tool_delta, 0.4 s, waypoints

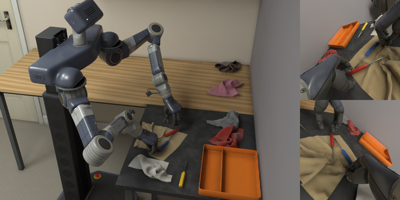R -12 1113 1298, 3 100 9, 100 -3 -2, 0, tips 22 49 122, 22 62 128, 5 38 120, -12 47 121, -28 49 109. L 98 1074 1462, -2 100 -6, -65 3 76, 30, tips 15 -24 125, 21 -69 126, 4 -69 125, -12 -69 122, -27 -71 109. Base. Camera 1129, -1 54 84, 100 1 0

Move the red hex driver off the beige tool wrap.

R500500501500500500500t500533479i496463484m500500500 L493478513500498512499t500499500i501499500m500501500r500500500l500500500 B500500500
